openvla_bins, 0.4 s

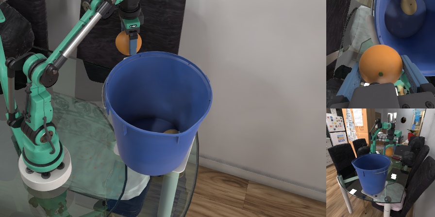R -90 -179 1327, -6 62 78, 30 76 -58, 65. Camera 1275, 8 -61 -79

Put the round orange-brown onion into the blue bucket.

162 186 127 121 113 157 185
